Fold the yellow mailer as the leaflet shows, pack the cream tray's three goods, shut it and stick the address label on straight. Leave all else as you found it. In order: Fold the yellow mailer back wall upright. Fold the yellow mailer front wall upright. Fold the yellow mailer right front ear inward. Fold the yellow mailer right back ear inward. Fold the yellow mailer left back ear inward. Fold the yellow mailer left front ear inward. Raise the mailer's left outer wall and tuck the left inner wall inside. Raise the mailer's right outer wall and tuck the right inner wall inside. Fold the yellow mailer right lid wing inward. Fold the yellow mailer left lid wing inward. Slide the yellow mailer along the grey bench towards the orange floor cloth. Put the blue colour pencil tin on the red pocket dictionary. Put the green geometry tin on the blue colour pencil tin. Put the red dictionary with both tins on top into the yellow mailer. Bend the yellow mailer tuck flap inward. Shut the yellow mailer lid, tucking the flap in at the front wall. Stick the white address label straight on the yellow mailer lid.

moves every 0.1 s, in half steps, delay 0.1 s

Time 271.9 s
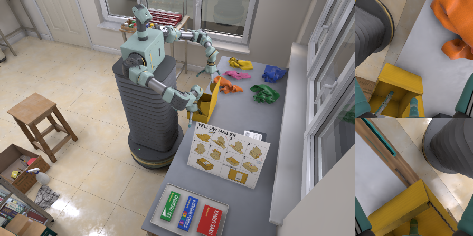C548 R513812535478597487498513599142t500392628i593554630m405555629e498722487 L556788615500600501580499560142t500602633i588449634m411449634e539732682

R485462501t500513509i489494508 L461480491525540499500t500495504i494504505m506503505
R485456503493498513500t500505503i494497504m511494508 L455480482529540498500t500501499m501500500
R489456504494494509500t500504503i495497504m509495507 L449478472535536498500t500494502i490506505m509505505
R489462504494486509500m505497504 L448480458542520497500t500498501i499500500m502501501
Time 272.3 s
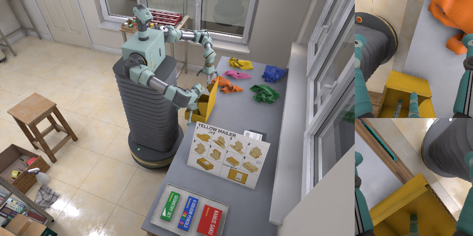C548 R511808535472595484498516599142t500407639i581546640m416549637e500718489 L551786614502599512590493543142t500592641i579455642m420454641e543730676

R489470502494478511500t500502502i498499502m504498503 L448484448546504496500t500495502i492504504m507504504
R490480498494476511500t500499500m502499501 L452490438548488494500t500490504i485509505m515509506
R491486494494478509500t500506503i491495505m509495505 L454502437546482494500t500501500i503498498m498499499
R493490484494478509500t500502501i499500500m501499501 L468532452534484493500
